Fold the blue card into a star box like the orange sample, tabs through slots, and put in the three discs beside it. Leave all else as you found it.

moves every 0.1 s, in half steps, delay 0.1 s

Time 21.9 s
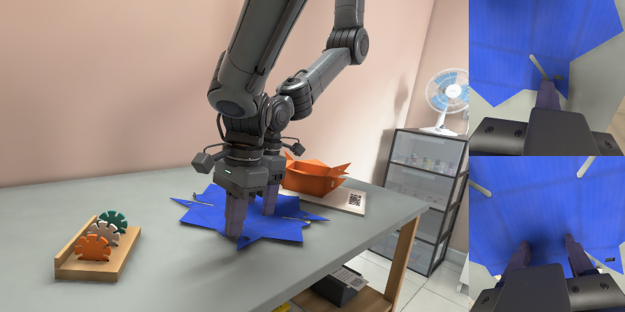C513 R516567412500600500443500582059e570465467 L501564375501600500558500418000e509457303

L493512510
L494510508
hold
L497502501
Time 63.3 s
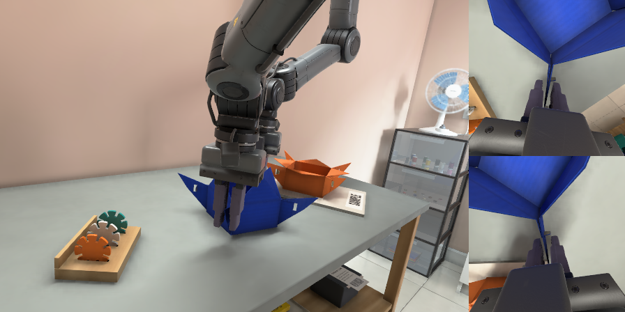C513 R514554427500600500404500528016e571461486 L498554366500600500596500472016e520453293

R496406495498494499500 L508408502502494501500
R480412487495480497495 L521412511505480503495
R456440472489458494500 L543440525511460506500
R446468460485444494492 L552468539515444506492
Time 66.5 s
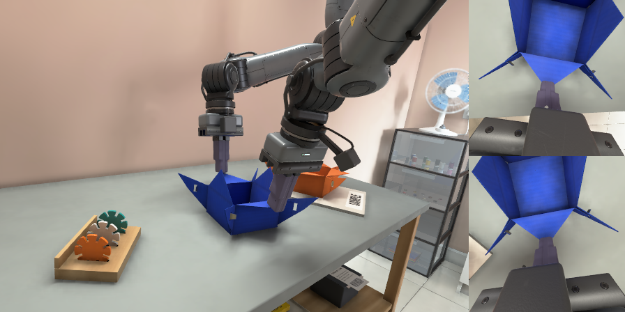C513 R493551419512597479413500450000e558467462 L519551374488597521587500550000e532448287

R500528500 L499528502
R503528495 L498528504
R506528494 L495526509
R506524489 L493524510
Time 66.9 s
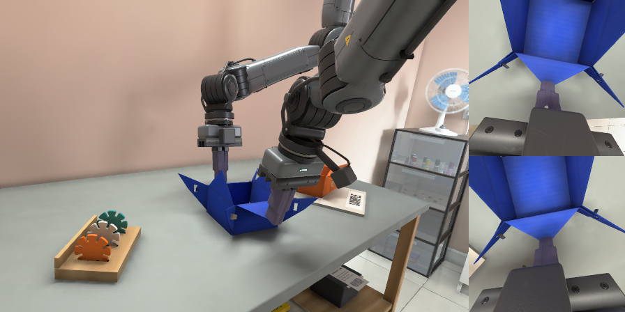C513 R493557418512597479413500450000e557467464 L518557375488597521587500550000e532450291

R505518491 L494518511
R504512493 L496512507
hold
hold
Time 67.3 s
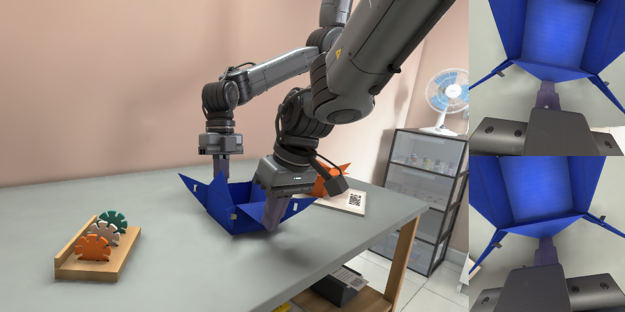C513 R494560417512597479413500450000e556467464 L518560376488597521587500550000e532452293

hold
hold
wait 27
R496486507 L504486493
R492468514 L508468486
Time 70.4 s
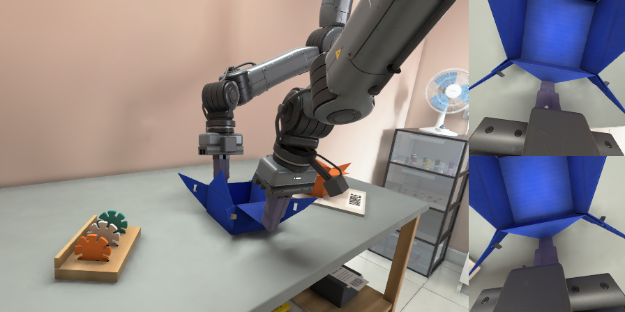C513 R494559417512597479413500450000e556467464 L518559376488597521587500550000e532451292

R495448509 L507448488
R500432504500504500500 L500434491500504500500
R509418509503516499500 L490418488497516501500e473466456
R521414516504528500500 L479412484496528500500e459462453
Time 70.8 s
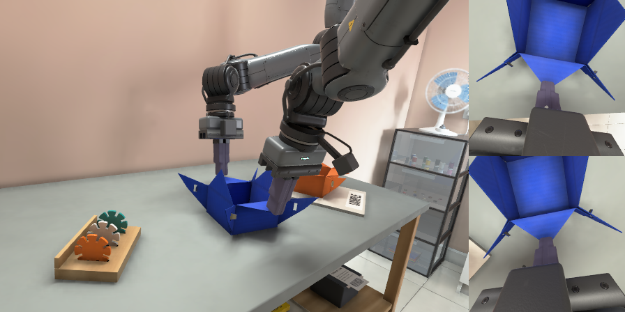C513 R493546419511597479412500453000e564466458 L518547373489597521588500547000e529445284

R542438515507546499500 L461438488494546499500
R559470509507564499500 L443470497494562499500
R563488497506570501500 L436488509494570499500
R559494486506570501500 L440496515494572499500
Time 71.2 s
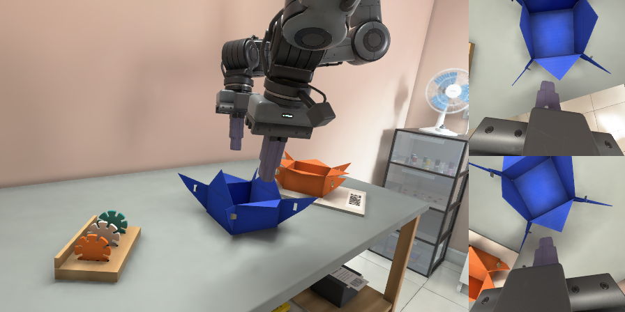C513 R503535422503598481400501490000e582462463 L509535372497598520599501510000e519443281

R554498475504570502500 L443500522495570497500
R549500467500570504500 L448500529497570496500
R540500463497570505500e484486573 L457500538500572496500
R534500457495570504500 L466502543503572495500
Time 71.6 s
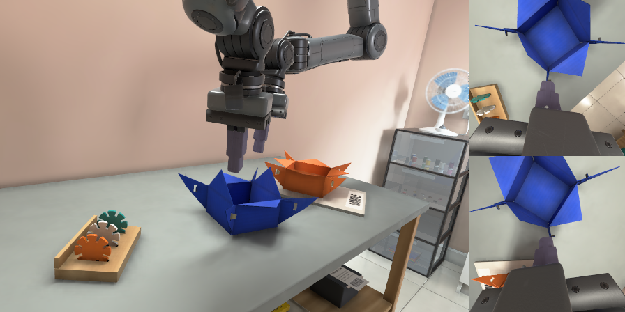C513 R515535416491598485410499543000e584457484 L497534377507598516590500457000e506451294

R525502452494570503500 L476502544504570493500
R516504457493566505500 L485502544506566494500
R501506464495550504500 L498508538505548496500
R492512473496532503500 L509512525504530497500
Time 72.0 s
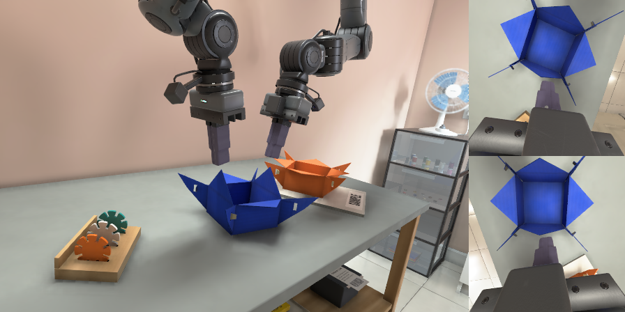C513 R520535406481597487442499581000e578460483 L492535387519597513557500418000e495454307

R492508485 L509508514503514499500
R498502495500504500500
hold
hold
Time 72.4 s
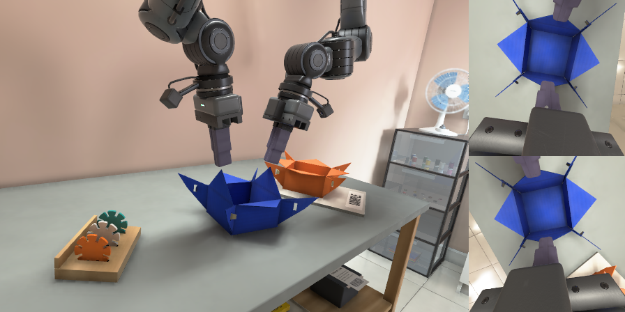C513 R518536403479597488451500587000e577461480 L494536389521597512549500413000e494455309

R501508503500498500500 L498508499
R501514503 L497514501
R499514502 L499514502
R499512502 L498512499
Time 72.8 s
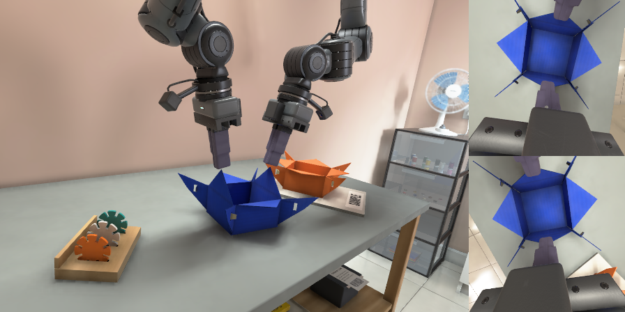C513 R518538404479597488450500587000e578461479 L493538390521597512550500413000e495455310

R505508503 L495508497
R512508507 L490508493
R519510510 L485510490
R525512513 L480512487
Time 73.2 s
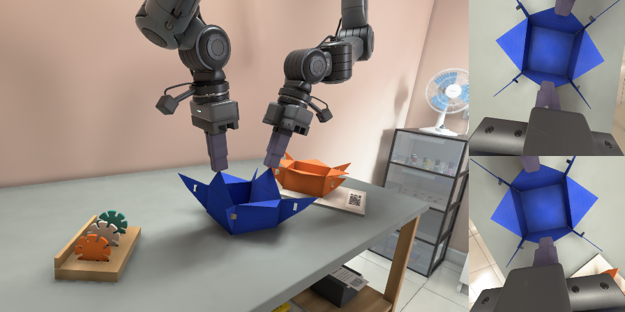C513 R519539404478597488450500587000e580460480 L492539388521597512550500413000e494455309

R526516516 L478516486
R524520515 L480518487
R523522512 L483518489
R518524509 L485520490
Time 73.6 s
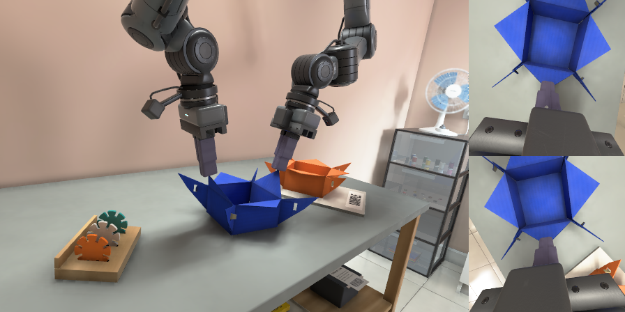C513 R525542407479597488450500587000e583458483 L487542386521597512550500413000e493454308

R514524508 L485524490
R512524507 L489526492
R509526505 L492526494
R507528504 L493528496
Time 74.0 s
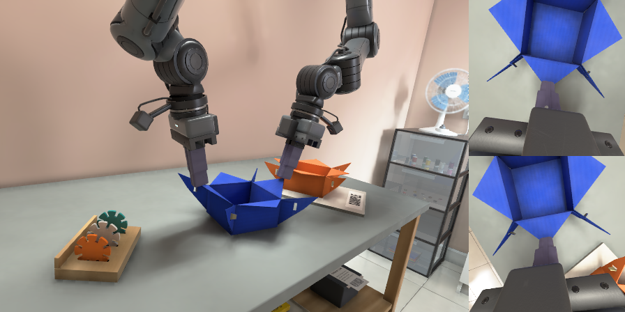C513 R528547409479597488450500587000e585458483 L484547384521597512550500413000e492454309

R505528503 L495528497
R502528501 L498528499
R498528499 L502528501
R495528497 L505528503
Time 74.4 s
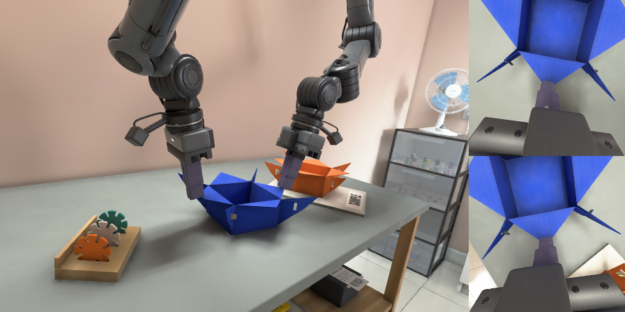C513 R529553410479597488450500587000e584458481 L483554383521597512550500413000e493455311

R493526496 L509526505
R489524494 L511524506
R489518494 L511518506
R493510496 L507510504
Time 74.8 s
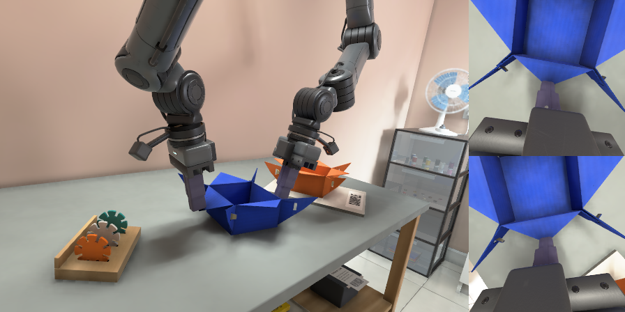C513 R527559409479597488450500587000e582460478 L485559384521597512550500413000e494456313

R496504498 L504506502
R498502499
hold
hold
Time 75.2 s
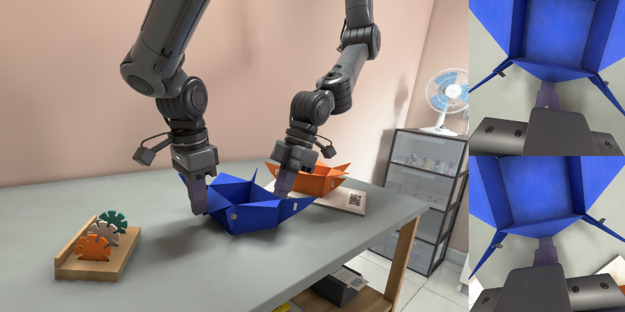C513 R526560408479597488450500587000e582460477 L485560385521597512550500413000e494456313

hold
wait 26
R509486505 L491484495
R516468508 L486466492
R510448507 L488448493
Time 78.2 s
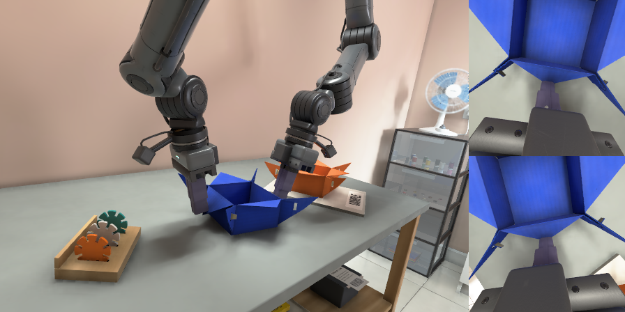C513 R527558409479597488450500587000e584459479 L484557384521597512550500413000e493455311

R502432508501500498522 L490434493500502500510
R502424530504500493500 L465430477498514508508
R501428557507500488540 L436438459497526514516
R501446582511500483540 L408462444496536520500
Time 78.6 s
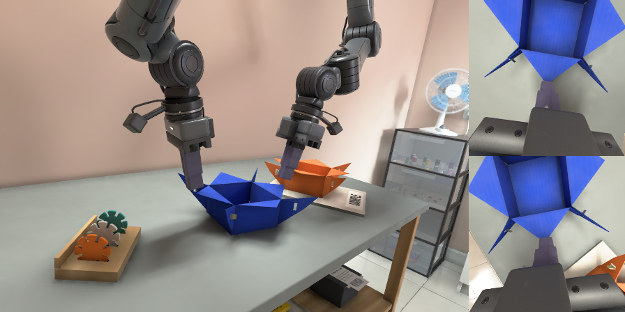C513 R529542414482598490450500587000e586455488 L478543380517598510543502410000e488450305

R503468592513500480540 L394488435493544521524
R503480592511500479540 L397514434491544520500
R501484582509500482540 L408532442492538519500
R504492552507500490540 L446544462493524512500
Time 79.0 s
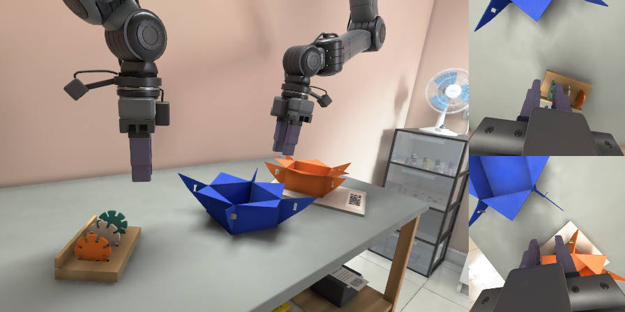C513 R529535434497600498450500587042e596449490 L456543366504600502513502401024e481444301

R501498519505500496531 L481544485
L500528500
R500502500500500500500 L502510501
hold
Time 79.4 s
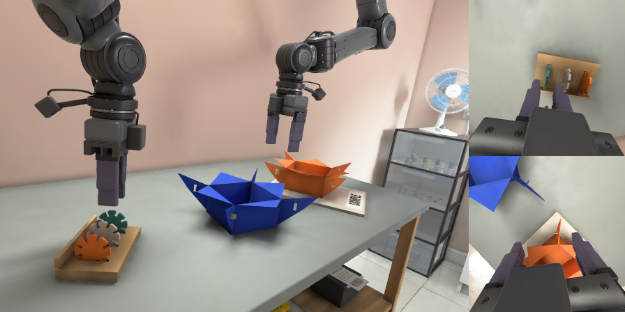C513 R529534438500600500450500586080e596449490 L451550363500600500506500400024e481444303

R500500500
hold
hold
L497512501
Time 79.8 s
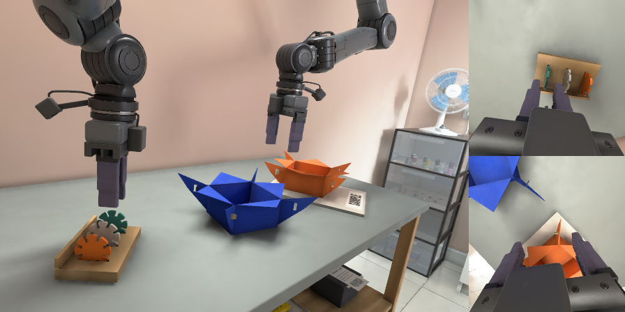C513 R529534438500600500450500586080e596449490 L451550363500600500506500400024e481445303

L495524502500498500500
R500500500 L496532503
L499534502500498500476
L500524500
